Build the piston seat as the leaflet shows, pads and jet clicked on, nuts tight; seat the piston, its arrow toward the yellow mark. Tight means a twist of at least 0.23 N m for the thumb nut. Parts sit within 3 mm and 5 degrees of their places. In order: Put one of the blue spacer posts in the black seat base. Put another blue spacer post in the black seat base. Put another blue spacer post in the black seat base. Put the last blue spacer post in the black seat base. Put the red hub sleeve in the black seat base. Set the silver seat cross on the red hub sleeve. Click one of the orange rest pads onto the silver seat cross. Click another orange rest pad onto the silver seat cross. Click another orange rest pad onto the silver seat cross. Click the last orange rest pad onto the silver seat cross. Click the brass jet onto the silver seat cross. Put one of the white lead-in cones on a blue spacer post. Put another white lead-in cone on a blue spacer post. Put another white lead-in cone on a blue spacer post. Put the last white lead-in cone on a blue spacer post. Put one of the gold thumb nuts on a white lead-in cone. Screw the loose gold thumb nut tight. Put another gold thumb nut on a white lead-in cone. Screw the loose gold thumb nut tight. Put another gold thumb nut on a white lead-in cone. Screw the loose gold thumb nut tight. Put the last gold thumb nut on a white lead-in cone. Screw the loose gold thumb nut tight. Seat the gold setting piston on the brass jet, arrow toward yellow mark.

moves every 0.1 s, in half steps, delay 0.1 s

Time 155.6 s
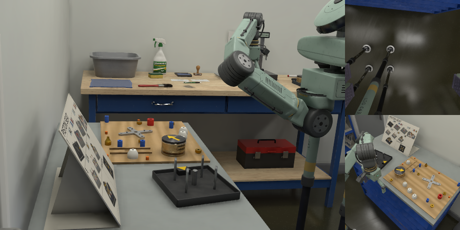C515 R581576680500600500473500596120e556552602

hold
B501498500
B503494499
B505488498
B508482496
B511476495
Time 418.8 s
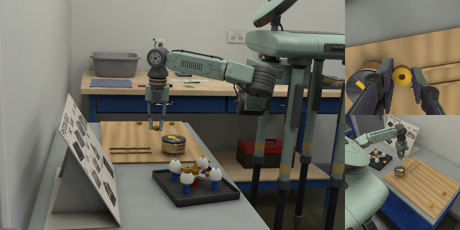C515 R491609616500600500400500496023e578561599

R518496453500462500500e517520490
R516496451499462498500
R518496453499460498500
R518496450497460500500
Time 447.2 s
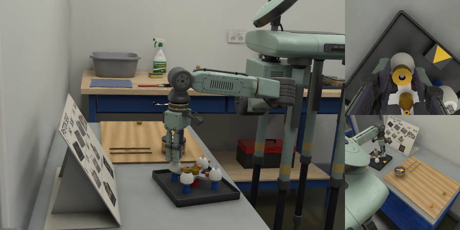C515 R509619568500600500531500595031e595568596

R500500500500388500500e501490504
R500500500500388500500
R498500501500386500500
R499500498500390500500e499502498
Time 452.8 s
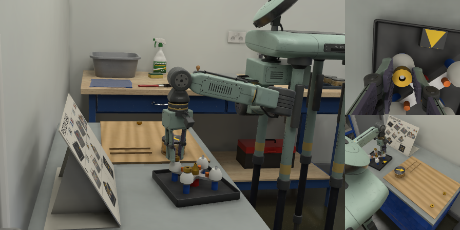C515 R509619568501600499590500543025e594577593

R499500506503546500500
R497500507501530502500
hold
hold
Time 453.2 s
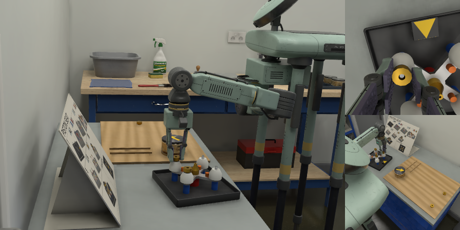C515 R510619568500600499598500518024e594578593

R497500510503512500500
R497500510503520500500
R497500510503516500500
hold
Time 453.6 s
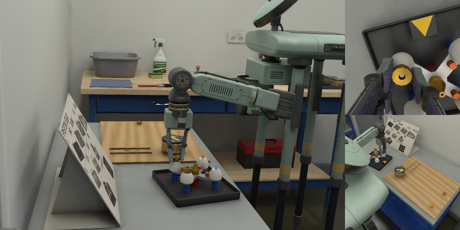C515 R510619568500600499599500510024e594579593

hold
R497500510503512500500e501494502
R497500510503520500500e502488503
R498500511503518500500e501492502
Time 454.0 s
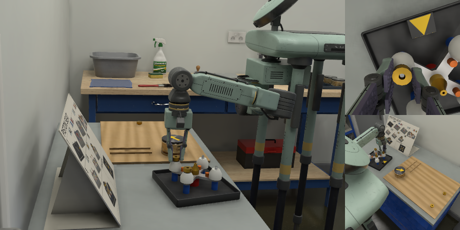C515 R510619568500600499600500504024e594578593

Re500498500
R498500511
hold
R498500511503504500500
R498500511504512499500
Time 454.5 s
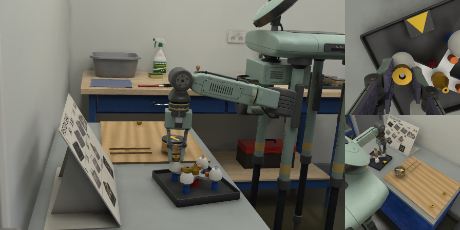C515 R509619568500600498600500501023e594577593

R500500510504520499500
hold
R501500512503508500500
hold
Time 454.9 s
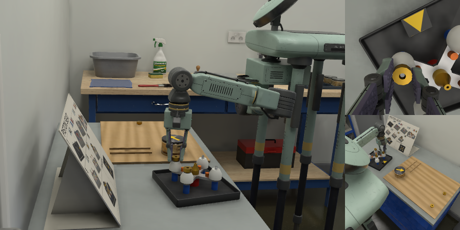C515 R509619567500600499600500493023e594578593

hold
R501500512503514500500
R501500512503522500500
R501500512503518498500
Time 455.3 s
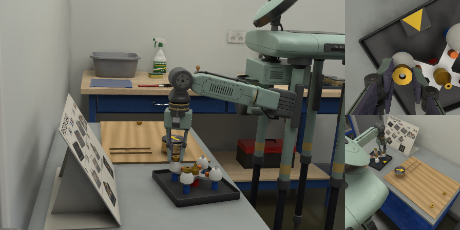C515 R509619567499600499599500486023e594578593

R501500512503510498500
hold
hold
R501500512503512500500e500498500
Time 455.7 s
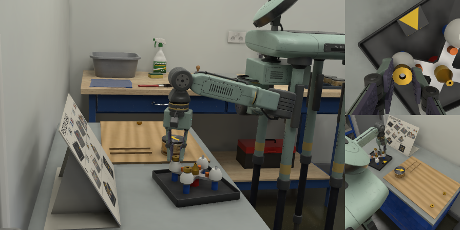C515 R509619567500600499598500483024e594579593

R503500510504520499500e500500500
R503500510504516499500e500498500
hold
R500500507502502499500
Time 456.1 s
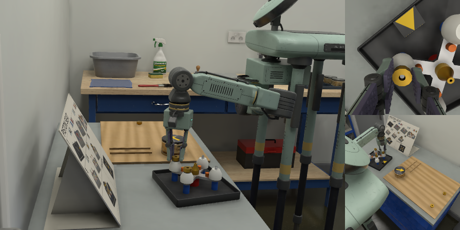C515 R510619568500600499596500474023e594578593

hold
R500500507502502499500
R500500507502510499500
R500500507502518499500
R500500507502516499500
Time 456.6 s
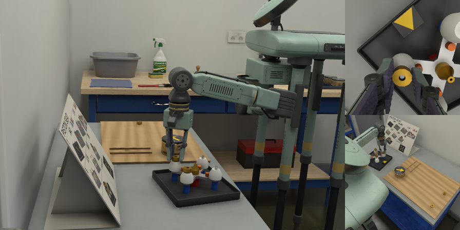C515 R510619568500600499595500468024e594578593

hold
hold
R499500506503502500515
hold
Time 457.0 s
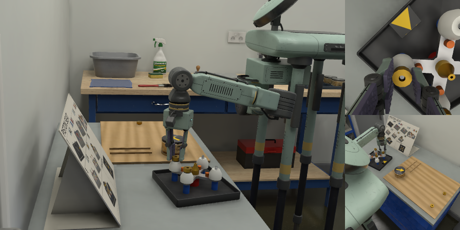C515 R510619568500600499594499465024e594578593

hold
hold
hold
hold
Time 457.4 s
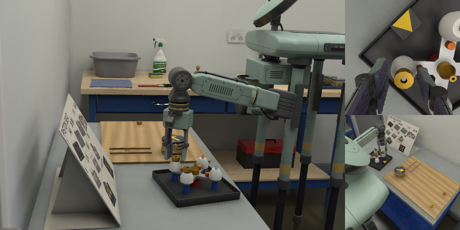C515 R509619569500600500593500464039e594579593

hold
hold
R500480500
R501460502e500462510
R501448514e502442516
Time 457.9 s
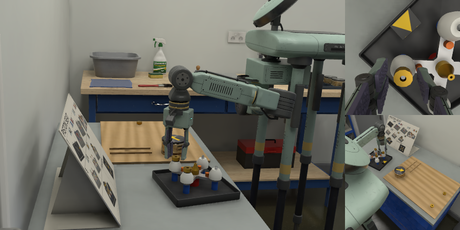C515 R510617569500600500593500464039e594578593

R500450527500498500503e503450515
R499466536500488500500
R500486537500478500500
R499498550500472500500
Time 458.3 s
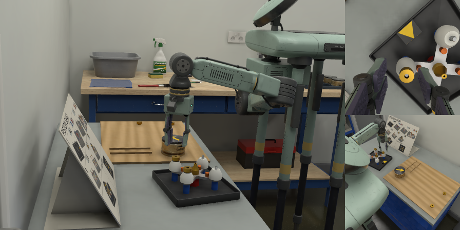C515 R510608575500600500596500472042e595569595

R498502568500468500500e513484508
R498502586502464499500e511480509
R500504592502462499500e510476510
R499504594502462499500e507476510
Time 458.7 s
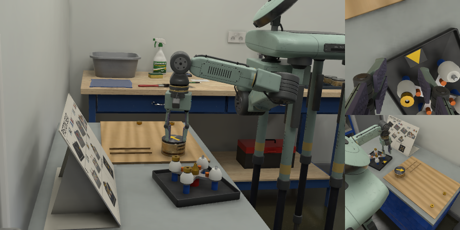C515 R509609591500600500600500496042e597565597

R498504596500462500500
R498504596501462502500e494502499
R498504596503462500500e489504498
R498504593503462500500e483496500
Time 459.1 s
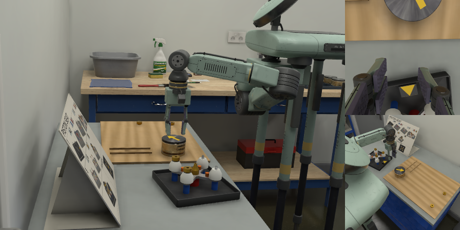C515 R509610608500600499598500519042e598562598

R496502597502460499500e473500497
R498504596502460499500e472498498
R498506596502462499500e466502497
R499504594500462500500e462500498
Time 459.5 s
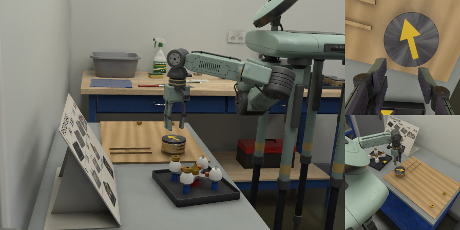C515 R508611628500600500589500546042e593562598

R498502593501462502500e453506497
R497504594503460500500e448502500
R498504596502460499500e435504503
R499504594502462499500e432504505
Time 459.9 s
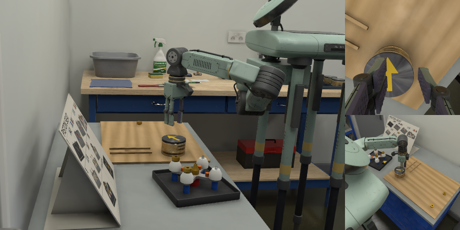C515 R507611647500600500573500568042e584562598

R498504593502462499500e426508507
R499504594503460500500e427498516
R498504596500460500500e420500519
R499504597500460500500e412504525
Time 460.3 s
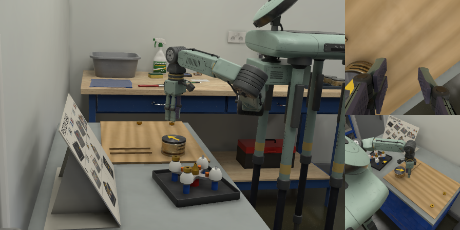C515 R507612667500600500552500586042e569562600

R498504593502462499500e412508529
R498504593503462500500e410510536
R498504596501460502500e406512544
R498504596500460500500e410504550
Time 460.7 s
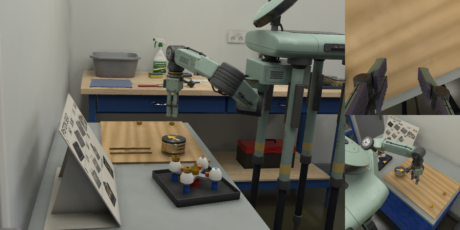C515 R506613686500600500527500596042e551563606

R498504596502462499500e416500558
R498504593501462502500e421502562
R499504594501462502500e418512567
R499504590500462500500e430502571
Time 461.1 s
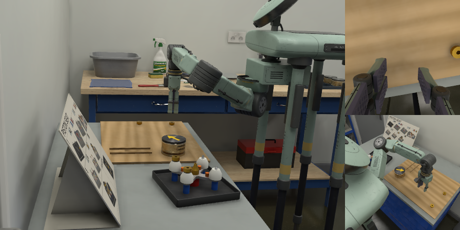C515 R506614708500600499496501600042e528564621

R499504587502462499500e439498572
R499506570501462502500e454504559
R499506553501466502500e467502544
R498510538501474502500e479498532
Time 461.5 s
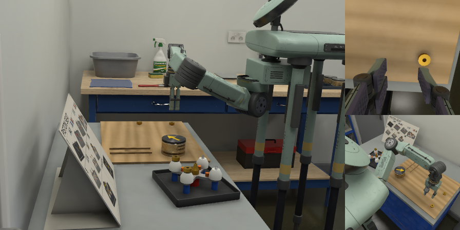C515 R505615723500600499470501596042e518563634

R499516536503482500500e475514530
R498536538502490499500e464540531
R498556538e465542533
R500558527
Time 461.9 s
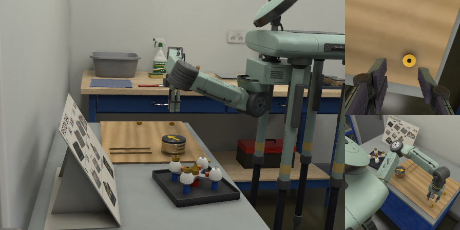C515 R505622731501600500462501593042e511569641

R501548512
R501526502501500502500
hold
hold
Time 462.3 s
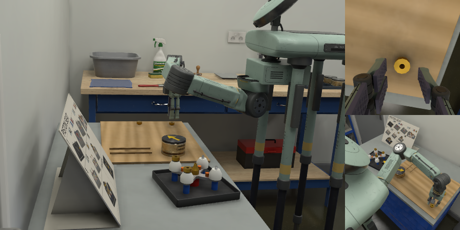C515 R505628732500600500462500593042e510571642

hold
R500520500
R500538500
R501542502
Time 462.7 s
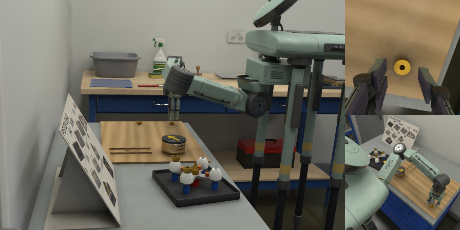C515 R505631732500600500462500593042e510572642

R500530500
R500518500
hold
R500502500
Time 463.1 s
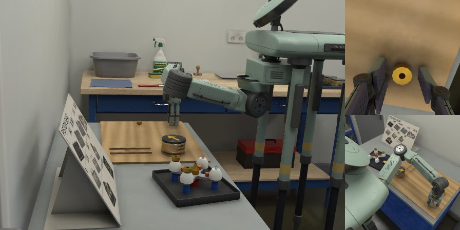C515 R505636732500600500462500593042e508576642

R500500500
R500500500500500500472
hold
hold
hold
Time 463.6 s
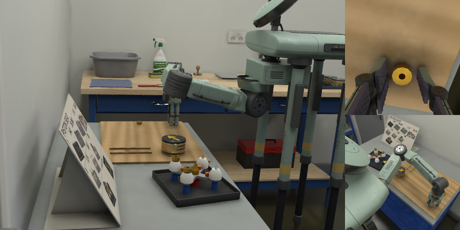C515 R505636732500600500462500593032e508576642

hold
hold
hold
hold
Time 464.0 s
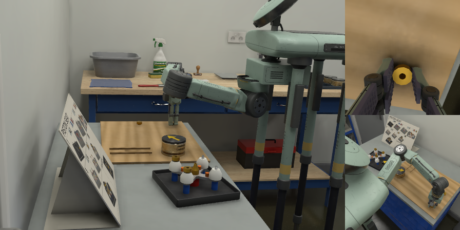C515 R505636732500600500462500593024e508576642

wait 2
R500480500
R500456500
R500426497e513462501
R501406494e516454498
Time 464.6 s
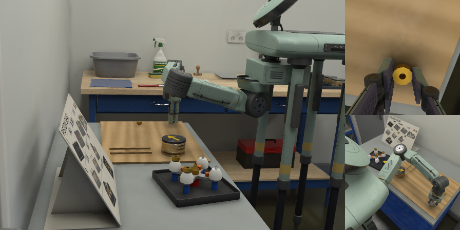C515 R505631732500600500462500593024e510572642

R503410480e522460486
R506430468
R507458463500490500500
R507476463500478500500
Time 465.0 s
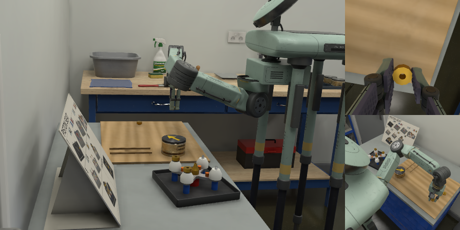C515 R506614728500600500462500592024e515566637

R509490454499468498500
R510494443499464498500
R513496429500462500500
R514496418500462500500
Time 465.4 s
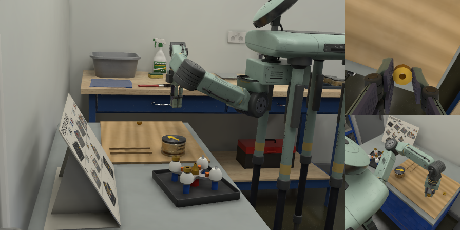C515 R508612717500600500442500581024e523564627

R517496414499462498500e570498427
R517496414499460498500
R517496414499460498500
R517498414499462498500
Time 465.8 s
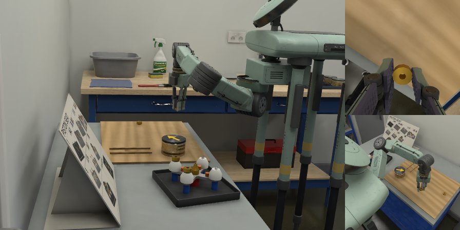C515 R512611700500600501421499562024e538565612

R515496415497462500500
R515496412497460500500
R517496414499460498500
R517498414499460498500
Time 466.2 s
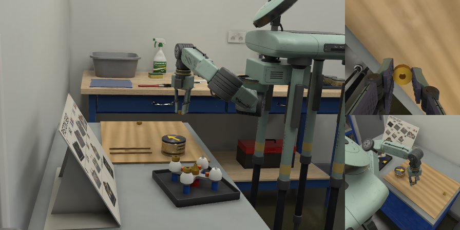C515 R515610682500600500408500538024e556568601

R517496414500462500500
R515496412500460500500e599508473
R515496415499462498500e610482484
R517496414497460500500e610476494
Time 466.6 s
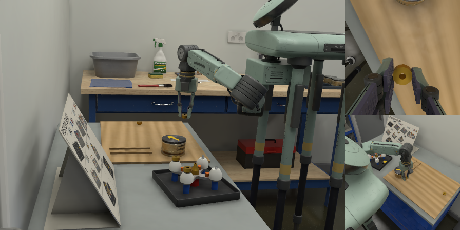C515 R519610664500600501401500511024e577570595

R517496414497460500500e596492497
R515496412500460500500e585508498
R515496415500462500500e580502504
R515496412498460501500e588482515
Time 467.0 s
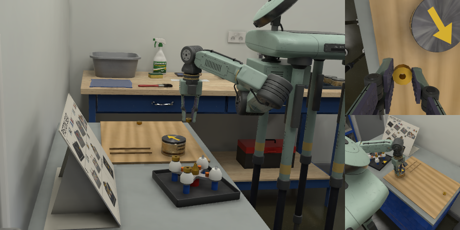C515 R522609649500600501401500487024e591569595

R518496415497462500500e579476520
R517496414499462498500e565488517
R515496415500462500500
R515496415498460501500
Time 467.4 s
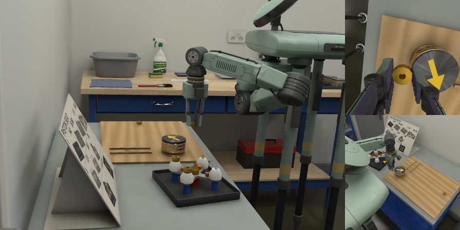C515 R526608629500600501410501457024e610567599

R517496414497460500500
R517496414499460498500
R517496414499462498500
R515496415498462501500e525494511
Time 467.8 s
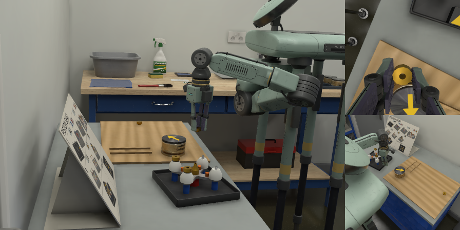C515 R529608611500600501426501433024e617568601

R517496414498460501500
R515496412498460501500
R517498414499460498500
R517496414499460498500
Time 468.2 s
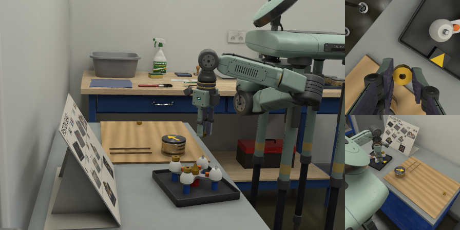C515 R533607594500600501447500415024e620568602

R517496414497462500500e501490504
R517496414498462501500e498490504
R517496414498460501500e493492500
R514496413497460500500e488496497
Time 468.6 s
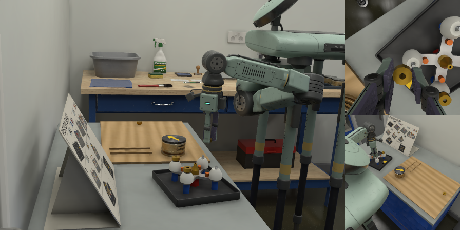C515 R536606578500600501469501405024e620567603

R514496413497460500500e481494494
R516498417499462498500e478496494
R512496432500470500500e481498494
R508496450498478501500e484498495
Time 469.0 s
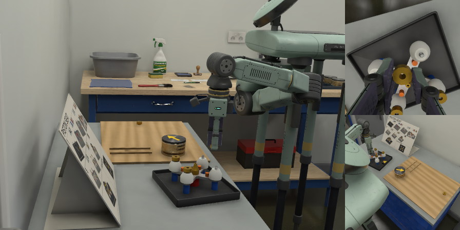C515 R540605559500600501500501400024e616566601

R503498473497488500500
hold
hold
hold
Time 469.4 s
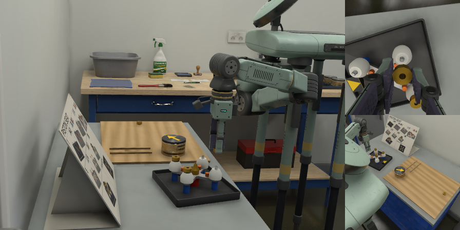C515 R541605554500600500507500400024e615566601

R500514500
R500530500
R501544502
R501548502
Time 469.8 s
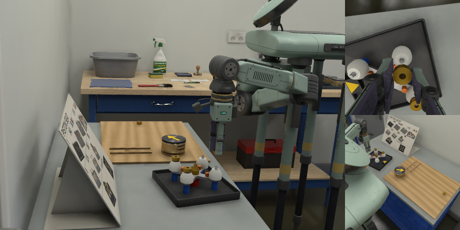C515 R541609554500600500507500400024e616568600

R500538500
R498526501
R500518500
R500516500e507502503
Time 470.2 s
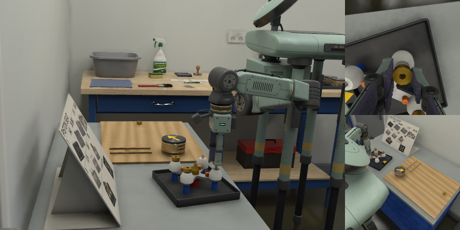C515 R541616554500600500507500400024e617572600

R500510500
hold
hold
R500502500500516500500
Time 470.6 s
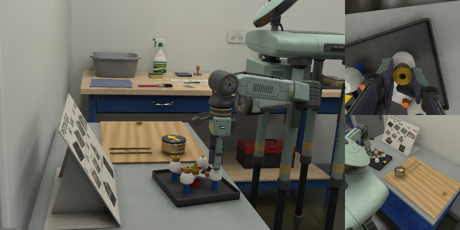C515 R541618554500600500507500400024e617571600

R500502500500536500500
R500502500500568500500
R500502500500594500500e498516494
R500502500500606500500
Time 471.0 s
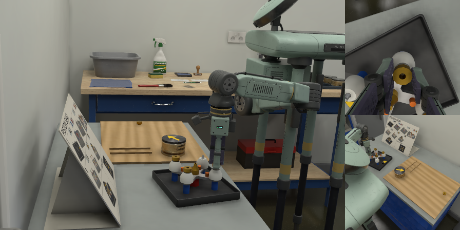C515 R541618554500600500482500402024e617573599

R500502500500610500500e499516496
R499502498500610500500
R499502498500610500500e499506498
R499502498500610500500e502490503
